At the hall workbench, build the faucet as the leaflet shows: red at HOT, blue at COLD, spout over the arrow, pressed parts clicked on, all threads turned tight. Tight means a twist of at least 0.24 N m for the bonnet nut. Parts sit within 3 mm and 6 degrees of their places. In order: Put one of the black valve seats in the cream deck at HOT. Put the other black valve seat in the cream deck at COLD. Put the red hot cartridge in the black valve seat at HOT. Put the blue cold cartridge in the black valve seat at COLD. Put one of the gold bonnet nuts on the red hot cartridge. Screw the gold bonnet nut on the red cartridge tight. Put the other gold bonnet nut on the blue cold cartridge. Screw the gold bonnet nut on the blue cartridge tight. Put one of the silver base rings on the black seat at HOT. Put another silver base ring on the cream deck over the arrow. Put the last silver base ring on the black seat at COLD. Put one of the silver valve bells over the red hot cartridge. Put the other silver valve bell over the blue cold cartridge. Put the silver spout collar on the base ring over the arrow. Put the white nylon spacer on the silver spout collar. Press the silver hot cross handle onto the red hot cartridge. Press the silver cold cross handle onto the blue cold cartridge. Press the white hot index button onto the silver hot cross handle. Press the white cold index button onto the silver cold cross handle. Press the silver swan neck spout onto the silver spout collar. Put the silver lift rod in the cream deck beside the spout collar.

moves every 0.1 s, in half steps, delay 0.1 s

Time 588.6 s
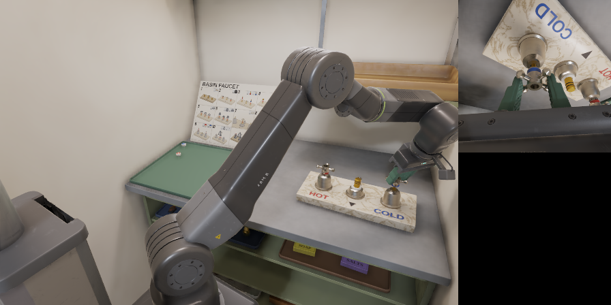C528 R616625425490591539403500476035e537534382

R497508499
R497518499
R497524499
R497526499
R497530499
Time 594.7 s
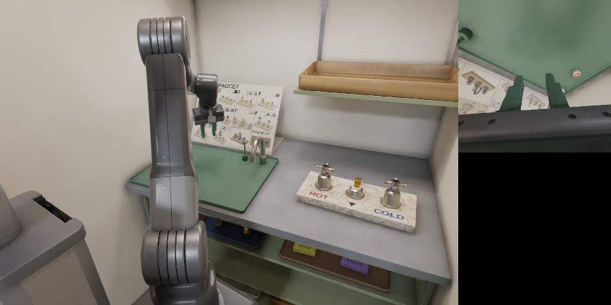C528 R468621512490594534404500471032e463521412

R417540545
R417540545500498500500
R417540545
R417540545
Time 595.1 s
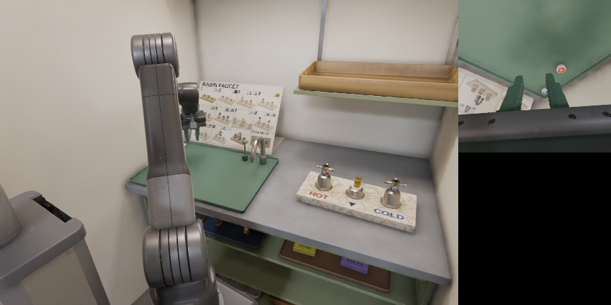C528 R450630523490594533405501470032e454530423

R420538543500500500500
R436530534
R455520523
R478508510
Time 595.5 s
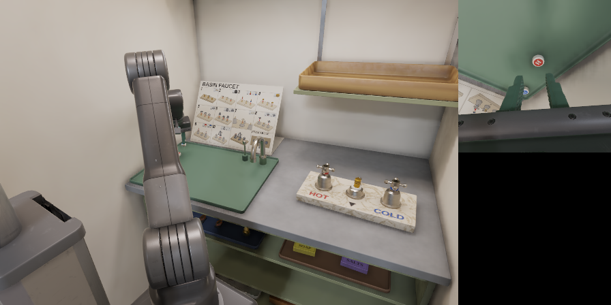C528 R436638532491594533405501470032e446539430

hold
hold
hold
hold
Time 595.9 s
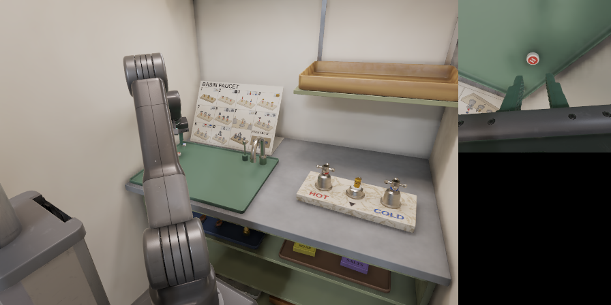C528 R435638532490594533405501470032e446539431

hold
R503498498
R505496497
hold
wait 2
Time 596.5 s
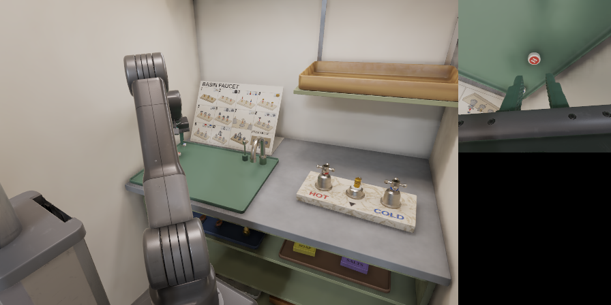C528 R435638532490594533405501470032e446539430

R501512497
R501528497
R501538497
R501538497
R501532497
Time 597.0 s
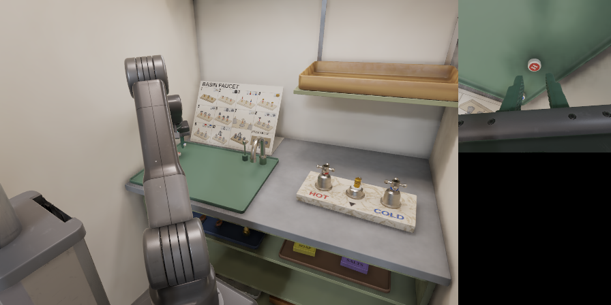C528 R435644532490594533405501470032e446542433

R501526497
R501512497
hold
hold
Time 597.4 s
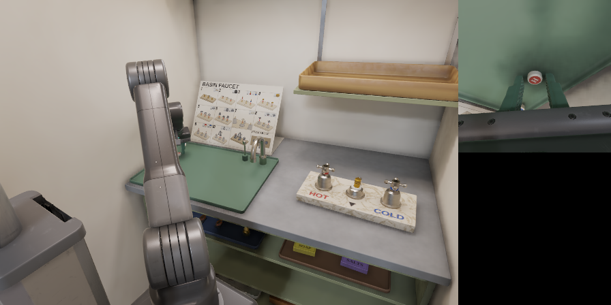C528 R435649532490594533405501470032e445544434

R501498497500500500481
hold
hold
hold
hold
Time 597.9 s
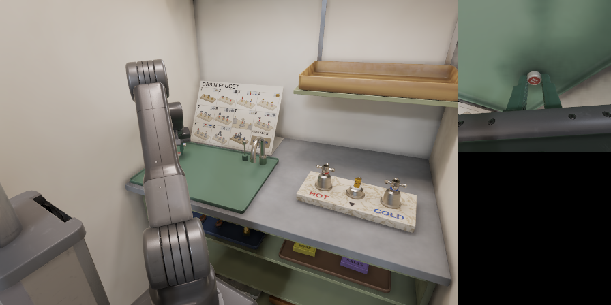C528 R435649532490594533405500470019e445544434

hold
R501498497500500500492
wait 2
R502474496
R508450494500502500500
R527430483500510500500
R550424470500516500500
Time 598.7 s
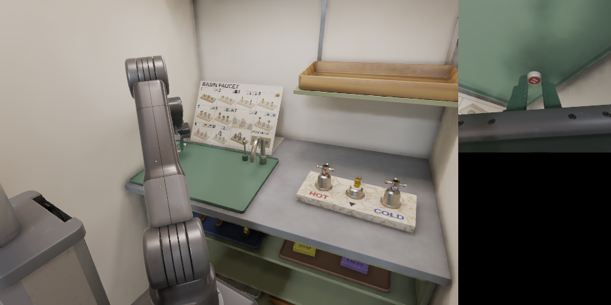C528 R438641530491594533404501473019e447539430

R566424462501522502500
R574430456500526500500
R578434454499528498500
R578436454500528500500
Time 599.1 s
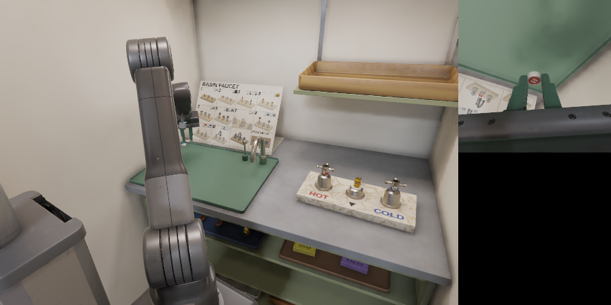C528 R453625522497594534400500492019e454527419

R580438454500528500500
R584442452500528500500
R585448451499530498500
R589456449499532498500
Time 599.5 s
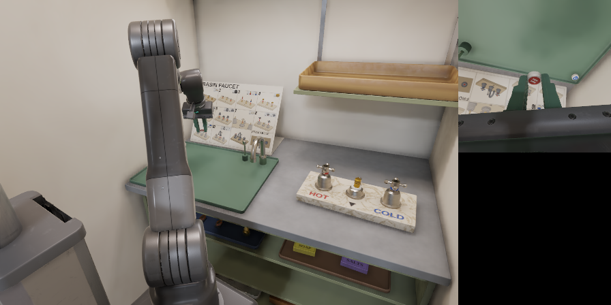C528 R471613511505594534401500513019e461518408

R590464448500532500500
R593470445500532500500
R595476444500532500500
R595484444499534498500
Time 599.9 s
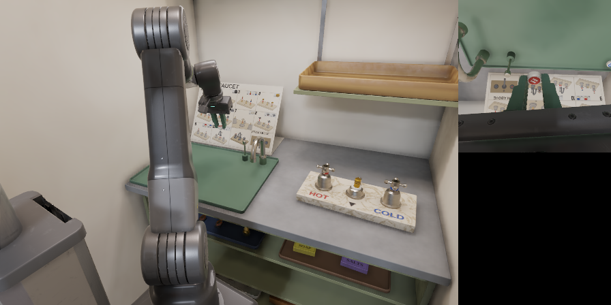C528 R492606500512594532407500537019e468513399

R595490444499534498500
R595496444499534498500
R597498443500534500500
R596502441500534500500
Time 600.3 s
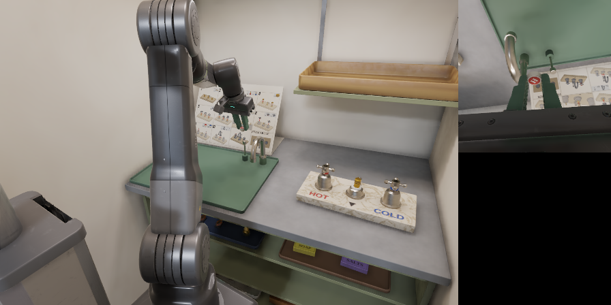C528 R512605488520594527420500560019e473511393

R596502441499534498500
R594506443499534498500
R595512444500534500500
R595516444502532499500
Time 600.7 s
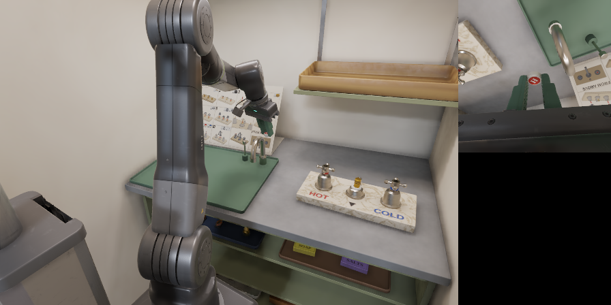C528 R533607475526594521437500578019e479510391

R592518444501532497500
R591520442499534498500
R592524444500534500500
R591528445500532500500
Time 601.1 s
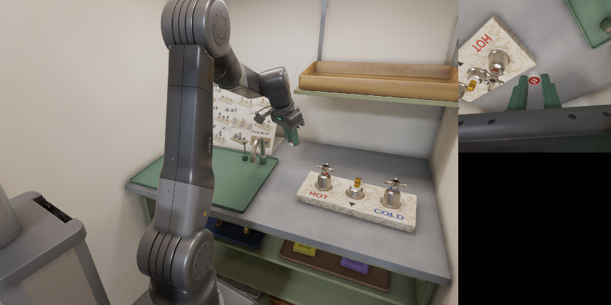C528 R554612463531594514459500591019e487512391

R589528446499532498500
R583526448499530498500
R564526459499524498500
R540526473500514500500
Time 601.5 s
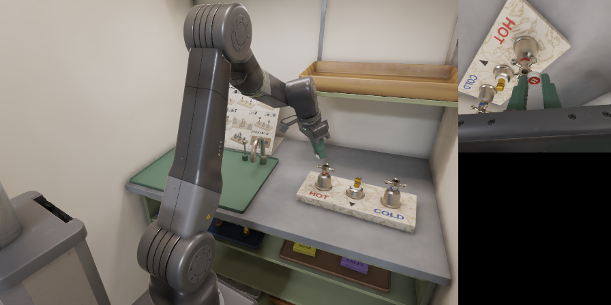C528 R571619452533594506479501598019e496515394

R518514488500506500500
R504504495
hold
R497498499
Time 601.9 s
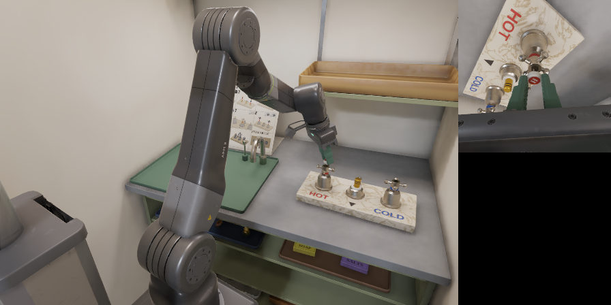C528 R574621451533594505482501598019e497516395

hold
hold
R497498499
R496500501
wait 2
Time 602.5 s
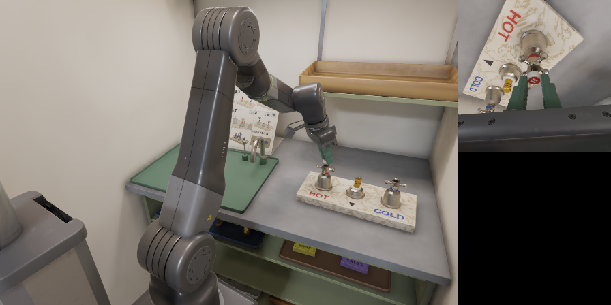C528 R573621451533594505482501598019e497516395

hold
R499506498
R499512498
R501510497
R501504497
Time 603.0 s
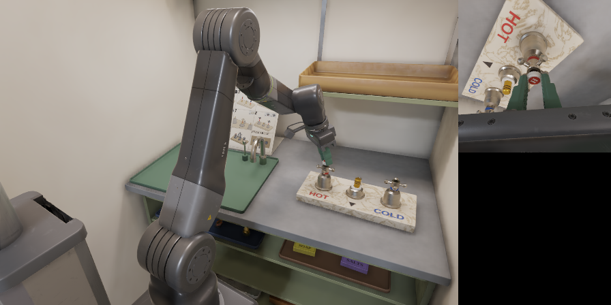C528 R573623451533594505482501598019e498517396

R499500498
R497500499
hold
R496498498
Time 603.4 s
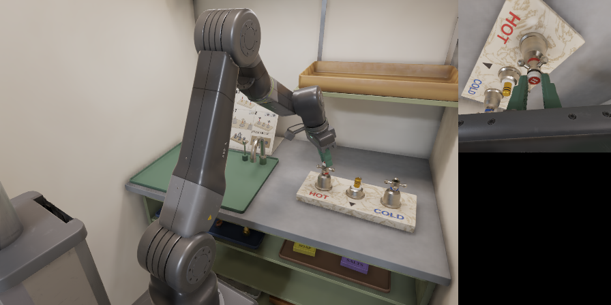C528 R573623451533594505482501598019e498517396

R498498497
R501500497
R502500499
hold
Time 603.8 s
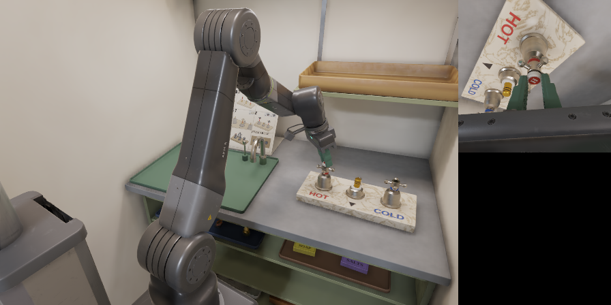C528 R573623451533594505482501598019e498517396

R500500500
R497502499
hold
hold
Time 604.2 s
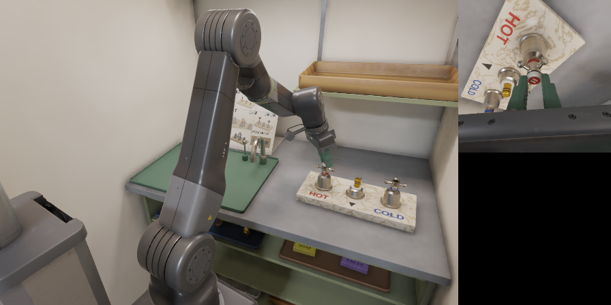C528 R573624451533594505482501598019e498517396

hold
R499510498
R499520498
R499520498
R499518498
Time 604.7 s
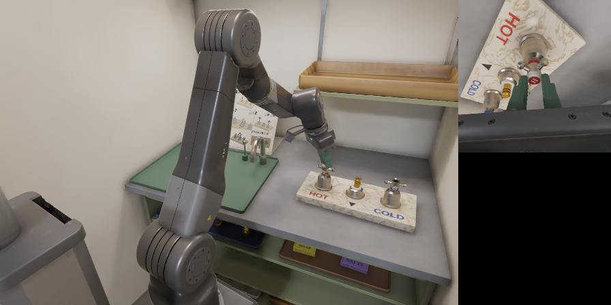C528 R573624451534594506482501598019e498517396

R499506498
R499496498
R499494498
hold
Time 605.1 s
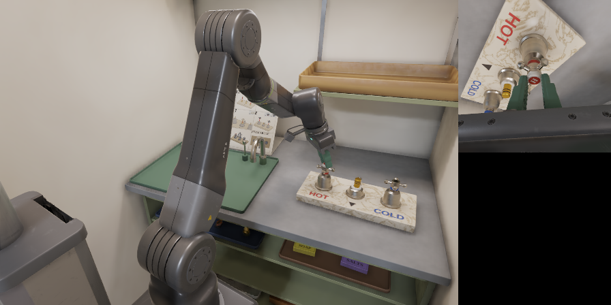C528 R573624451533594505482501598019e498517396

hold
R499496498
R499498498502500499512
hold
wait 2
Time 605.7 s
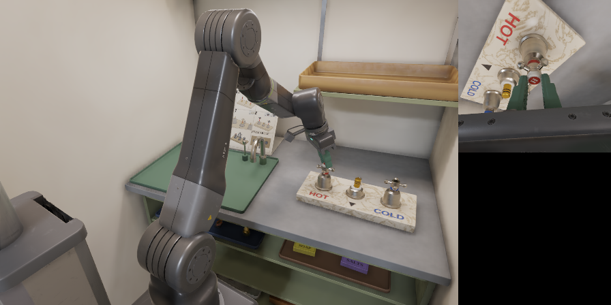C528 R573624451534594506482500598019e498517396

hold
hold
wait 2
R489480502500498500500
R475462505500494500500
